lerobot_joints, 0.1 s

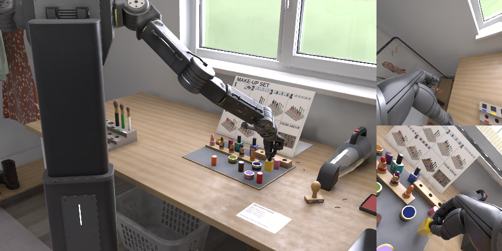R joints -47 32 48 50 108 -30 -60, 7 -708 852, -1 0 -100, 67 -74 -1, 9, tips 13 27 105, 20 48 106, 5 48 105, -8 34 51, -17 33 46. L joints 130 25 -112 102 88 -68 76, 548 32 1351, 0 0 -100, -100 0 0, 81, tips 13 10 103, 18 -89 104, 3 -90 105, -11 -90 102, -24 -88 86. Torso joints 918. Base. Camera -1330 -223 1511, 92 -12 -36, -13 -99 0
{"right_j1.pos": -47.5, "right_j2.pos": 32.4, "right_j3.pos": 48.3, "right_j4.pos": 50.0, "right_j5.pos": 108.0, "right_j6.pos": -29.8, "right_j7.pos": -59.9, "right_grip.pos": 11, "right_thumb_x.pos": 13.2, "right_thumb_y.pos": 26.5, "right_thumb_z.pos": 104.5, "right_index_x.pos": 19.6, "right_index_y.pos": 48.0, "right_index_z.pos": 105.7, "right_middle_x.pos": 5.2, "right_middle_y.pos": 48.1, "right_middle_z.pos": 105.5, "right_ring_x.pos": -8.2, "right_ring_y.pos": 33.5, "right_ring_z.pos": 51.5, "right_little_x.pos": -17.3, "right_little_y.pos": 32.8, "right_little_z.pos": 46.3, "left_j1.pos": 130.3, "left_j2.pos": 25.4, "left_j3.pos": -112.3, "left_j4.pos": 101.8, "left_j5.pos": 88.3, "left_j6.pos": -68.4, "left_j7.pos": 76.5, "left_grip.pos": 100, "left_thumb_x.pos": 12.7, "left_thumb_y.pos": 10.3, "left_thumb_z.pos": 103.3, "left_index_x.pos": 17.7, "left_index_y.pos": -89.0, "left_index_z.pos": 104.3, "left_middle_x.pos": 3.3, "left_middle_y.pos": -89.5, "left_middle_z.pos": 105.3, "left_ring_x.pos": -10.5, "left_ring_y.pos": -90.1, "left_ring_z.pos": 102.1, "left_little_x.pos": -23.6, "left_little_y.pos": -87.9, "left_little_z.pos": 85.7, "t1.pos": 917.7, "forward.pos": 0.0, "left.pos": 0.0, "turn_left.pos": 0.0}

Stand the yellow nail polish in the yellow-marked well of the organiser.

{"right_j1.pos": -61.4, "right_j2.pos": 32.5, "right_j3.pos": 41.5, "right_j4.pos": 73.2, "right_j5.pos": 98.0, "right_j6.pos": -19.4, "right_j7.pos": -35.7, "right_grip.pos": 0, "right_thumb_x.pos": 13.2, "right_thumb_y.pos": 35.5, "right_thumb_z.pos": 101.5, "right_index_x.pos": 18.9, "right_index_y.pos": 44.4, "right_index_z.pos": 104.5, "right_middle_x.pos": 5.0, "right_middle_y.pos": 44.6, "right_middle_z.pos": 104.2, "right_ring_x.pos": -8.2, "right_ring_y.pos": 33.6, "right_ring_z.pos": 49.9, "right_little_x.pos": -17.3, "right_little_y.pos": 32.8, "right_little_z.pos": 44.6, "left_j1.pos": 130.2, "left_j2.pos": 25.3, "left_j3.pos": -112.4, "left_j4.pos": 101.7, "left_j5.pos": 88.3, "left_j6.pos": -68.3, "left_j7.pos": 76.5, "left_grip.pos": 100, "left_thumb_x.pos": 12.7, "left_thumb_y.pos": 10.3, "left_thumb_z.pos": 103.3, "left_index_x.pos": 17.7, "left_index_y.pos": -89.0, "left_index_z.pos": 104.3, "left_middle_x.pos": 3.3, "left_middle_y.pos": -89.5, "left_middle_z.pos": 105.3, "left_ring_x.pos": -10.5, "left_ring_y.pos": -90.1, "left_ring_z.pos": 102.1, "left_little_x.pos": -23.6, "left_little_y.pos": -87.9, "left_little_z.pos": 85.7, "t1.pos": 918.2, "forward.pos": 0.1, "left.pos": 0.3, "turn_left.pos": 0.0}
